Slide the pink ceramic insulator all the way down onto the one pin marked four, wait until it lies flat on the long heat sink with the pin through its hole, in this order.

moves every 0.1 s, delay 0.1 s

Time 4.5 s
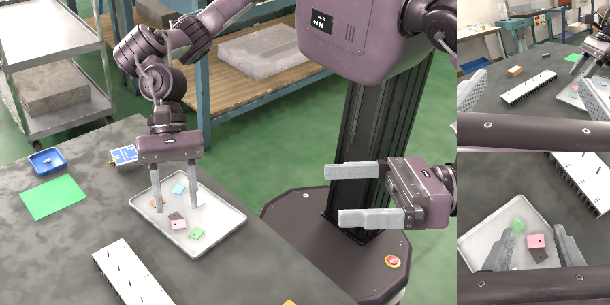C538 R478646391512576436402500482041e477619505 L533606361400507503505523597110e647630413

R501501502499500500493
hold
hold
hold
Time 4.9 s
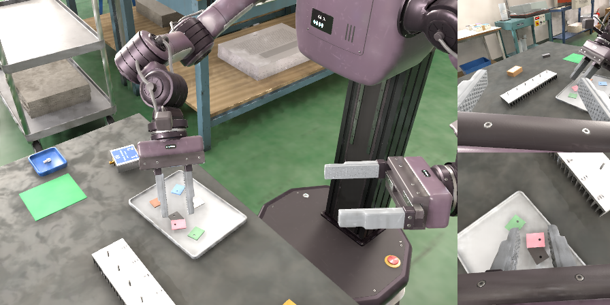C538 R478647391512575435402500482033e477620506 L533606361400507503505523597110e647630413

hold
R500498502
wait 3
R500503500
R501506499
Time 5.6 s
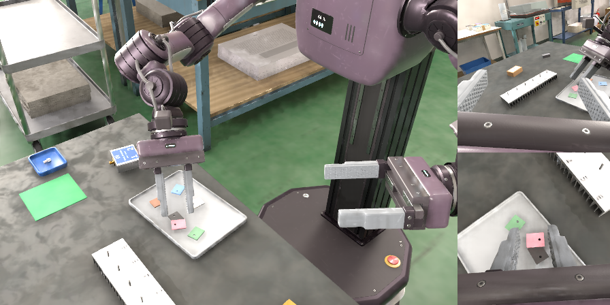C538 R478647391512575435402500482033e477620506 L533606361400507503505523597110e647630413

R501508499501500499500
R500508500
R500506500
R501506501
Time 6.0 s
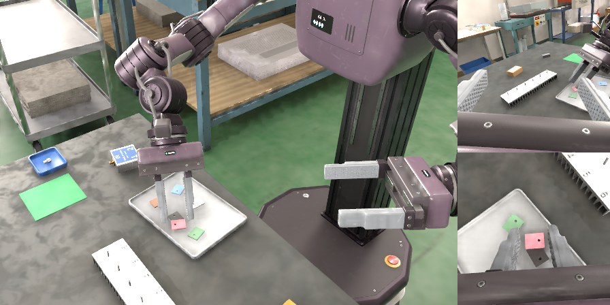C538 R478651390512576436402501482033e478620506 L533606361400507503505523597110e647630413

R501504501
hold
R500500502
hold
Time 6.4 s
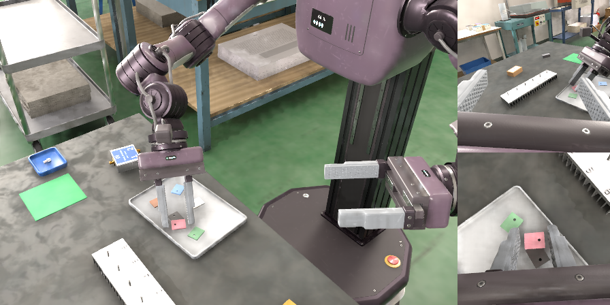C538 R478653390512576436402500482033e478621506 L533606361400507503505523597110e647630413

hold
hold
R501499501500500500493
hold
hold
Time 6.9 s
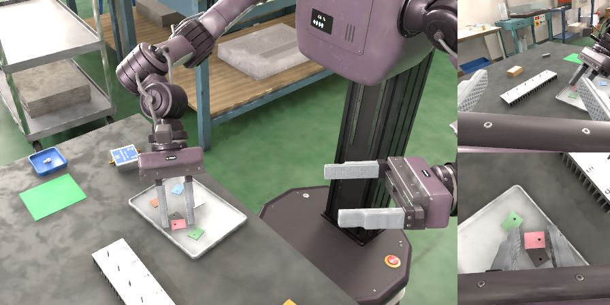C538 R478653390512576436402501482033e478621506 L533606361400507503505523597110e647630413

hold
hold
R500499501499500500493
hold
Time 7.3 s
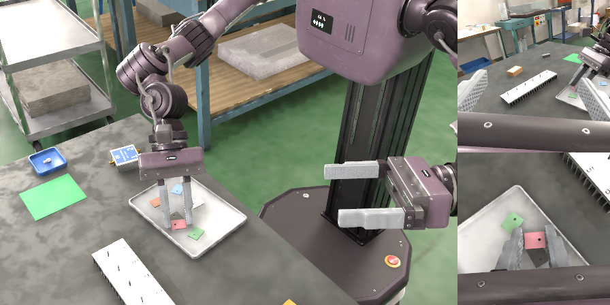C538 R478653390512575435402500482024e478621506 L533606361400507503505523597110e647630413

hold
hold
R500499502500500500493
R500499502500500500504
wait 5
R500493500
R499485498500501500500
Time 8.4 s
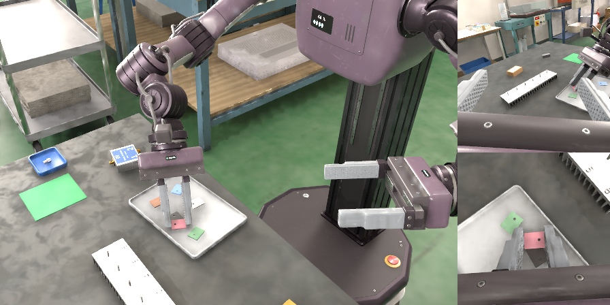C538 R478653390512575435402500482024e478621506 L533606361400507503505523597110e647630413

R496478491499503500500
R492474482498505500500
R487478473498507500500
R484484467497509500500
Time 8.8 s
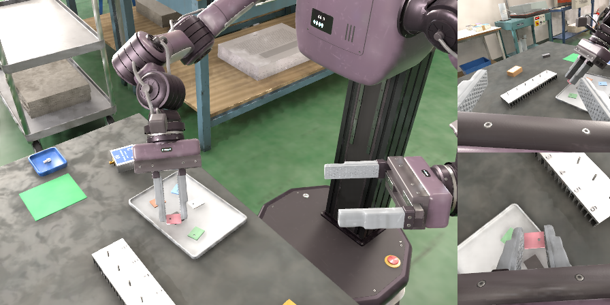C538 R475643384509574434401501487024e478613499 L533606361400507503505523597110e647630413

R483492464496511500500e512486475
R483498463496511501500e515485474
R484502467496509501500e516485476
R486504473496507501500
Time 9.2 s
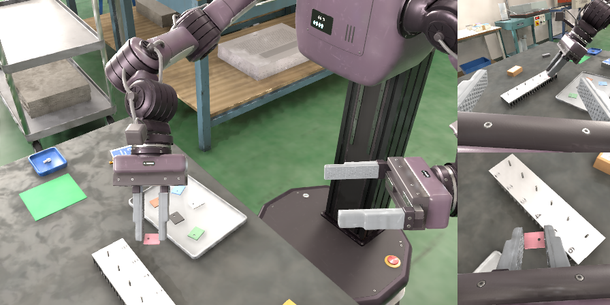C538 R469641369500572430400501501024e482608490 L533606361400507503505523597110e647631413

R491505482498505501500
R495504491
R498502497499501500500
hold
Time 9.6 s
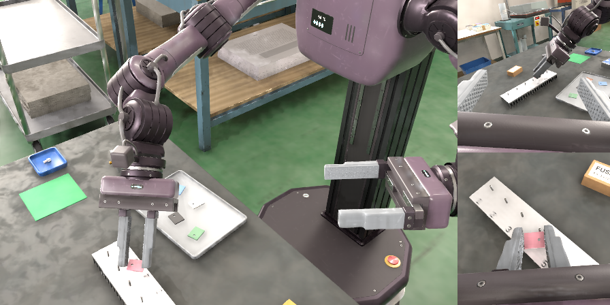C538 R464643360494570428400500508024e488603483 L533606361400507503505523597110e647630413

hold
hold
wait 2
R501499503
hold
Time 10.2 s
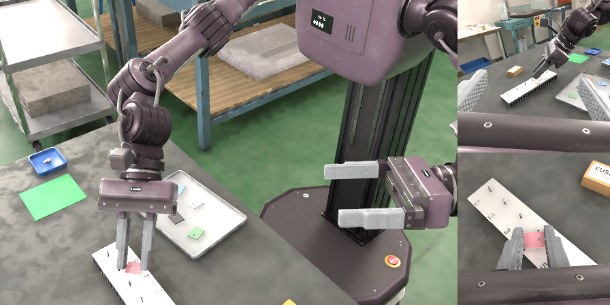C538 R464643359494569428400500508024e488603483 L533606361400507503505523597110e647630413

hold
hold
R500500496
R500500492
R500500493
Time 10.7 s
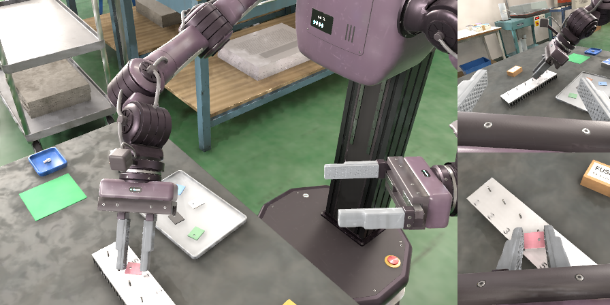C538 R464643358494569428400500508024e490600480 L533606361400507503505523597110e647630413

R500501495
R500503499
R501503502
hold
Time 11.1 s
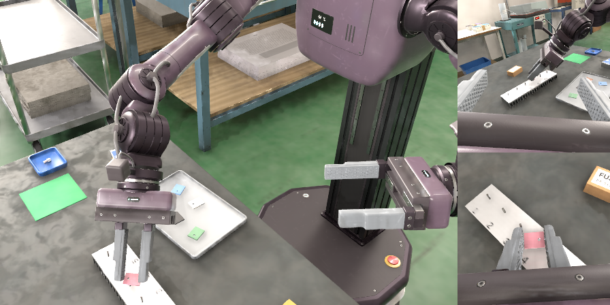C538 R464645355494569428400500508024e494596477 L533606361400507503505523597110e647630413

hold
hold
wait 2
R502499504
R502499505
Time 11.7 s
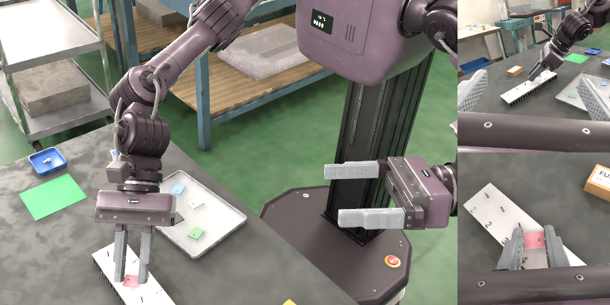C538 R464645355494569428400500508024e494596477 L533606361400507503505523597110e647630413

hold
hold
hold
hold
R501498502
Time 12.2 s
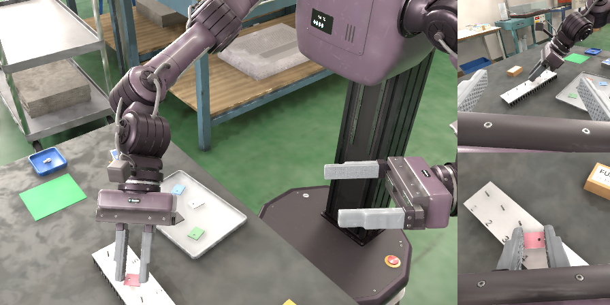C538 R464645356494569428400500508024e493598478 L533606361400507503505523597110e647630413

hold
R501500503
R501502503
R500502503
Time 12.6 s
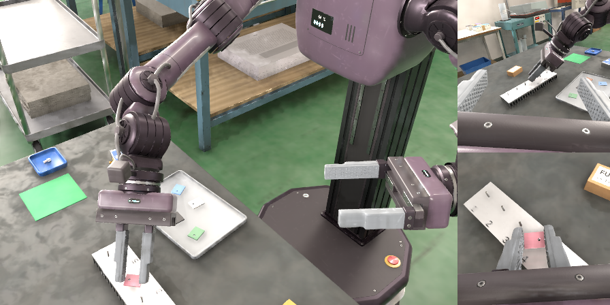C538 R464646355494569428400500508024e493597477 L533606361400507503505523597110e647630413

R501501503
R502501503
R501502503
R501502503
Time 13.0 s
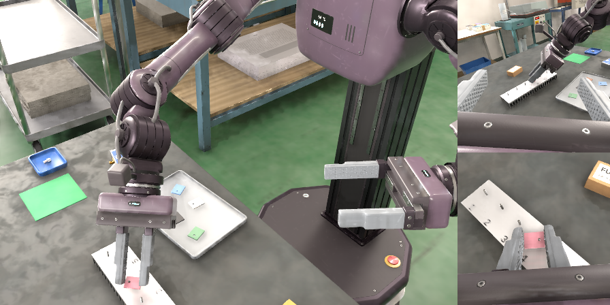C538 R464647355494569428400500508024e494597477 L533606361400507503505523597110e647630413

R502502503
R502503503
R501502503
hold
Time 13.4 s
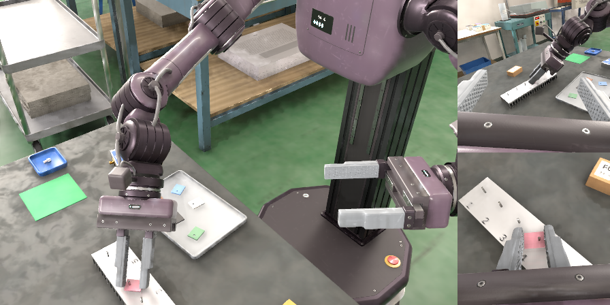C538 R464648355494569428400500508024e494597477 L533606361400507503505523597110e647630413

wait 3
R501500503500500500514
R501499503500500500507
hold
hold
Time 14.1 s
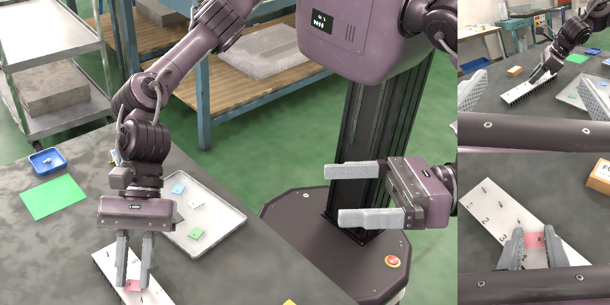C538 R464648355494569428400500508026e494597477 L533606361400507503505523597110e647630413

hold
R501498504
hold
hold
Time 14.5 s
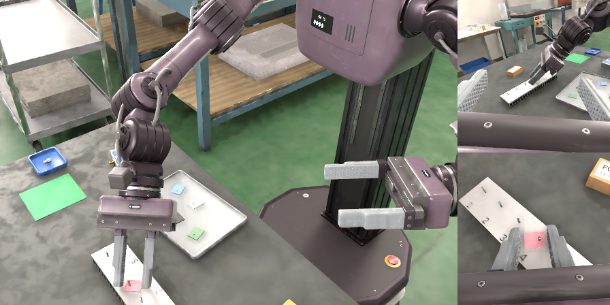C538 R464648355494569428400500508031e494598477 L533606361400507503505523597110e647630413

hold
R502489504500500500540
R502478505500500500540
R501467511500500500540
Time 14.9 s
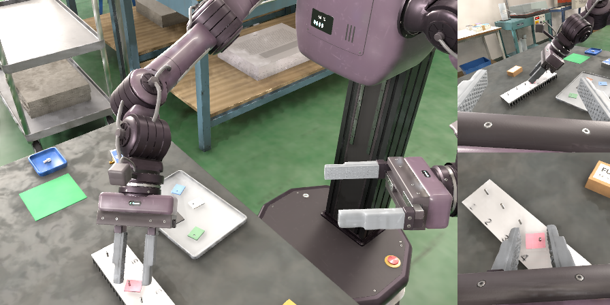C538 R464644356494569428400500508031e492598478 L533606361400507503505523597110e647630413

R502461516500500500540
R502461523500500500540
R503465526500500500540
R502476522500500500539
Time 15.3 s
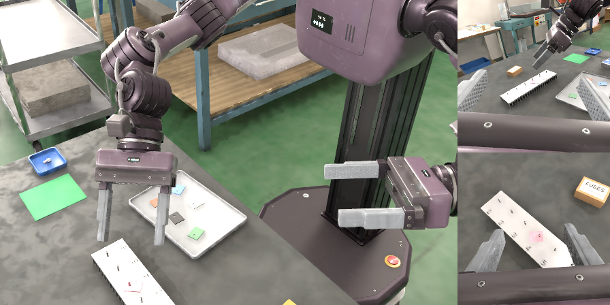C538 R465627364494569428400500509085e483600486 L533606361400507503505523597110e647630413

R502486515
R501494508
hold
hold
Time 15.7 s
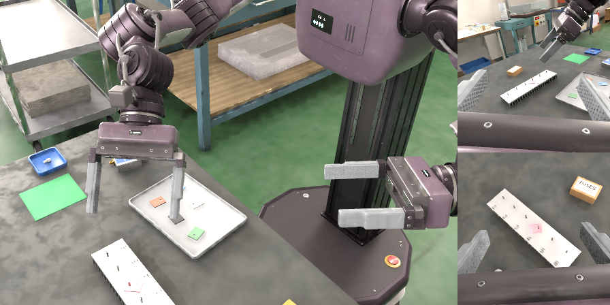C538 R465624368494569428400500508110e481601489 L533606361400507503505523597110e647630413

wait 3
R500499501
hold
R500499501
hold
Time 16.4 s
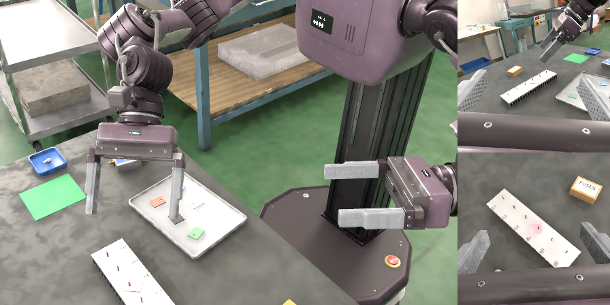C538 R465624368494569428400500508110e481600489 L533606361400507503505523597110e647630413

hold
hold
hold
hold
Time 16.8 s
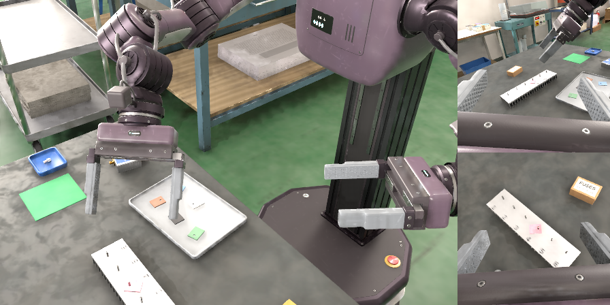C538 R465624368494569428400500508110e481600488 L533606361400507503505523597110e647630413

hold
hold
hold
hold
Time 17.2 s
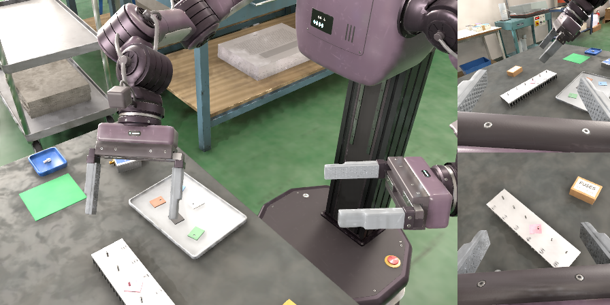C538 R465624368494569428400500508110e481600488 L533606361400507503505523597110e647630413

hold
hold
hold
hold
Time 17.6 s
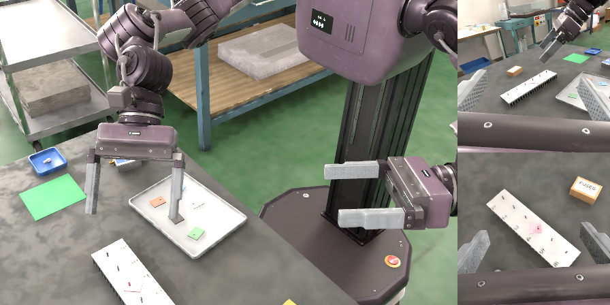C538 R465624368494569428400500508110e481600488 L533606361400507503505523597110e647630413

hold
hold
hold
hold
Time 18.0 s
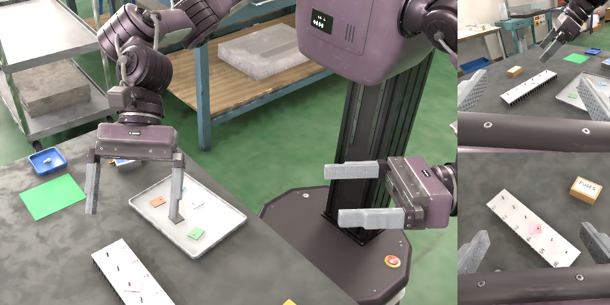C538 R465624368494569428400500508110e481600488 L533606361400507503505523597110e647630413

done
